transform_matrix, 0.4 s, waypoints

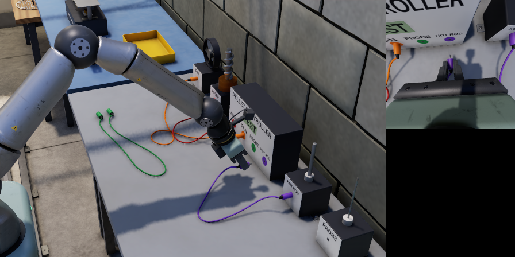R 722 35 55, 50 0 -87, 0 -100 0, 13. Base. Camera 184 -965 925, 30 77 -56, 93 -36 1
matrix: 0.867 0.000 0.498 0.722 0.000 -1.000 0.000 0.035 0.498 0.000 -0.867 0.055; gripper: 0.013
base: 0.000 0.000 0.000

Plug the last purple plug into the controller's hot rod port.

matrix: 0.871 -0.008 0.491 0.745 -0.009 -1.000 -0.001 0.032 0.491 -0.003 -0.871 0.055; gripper: 0.000
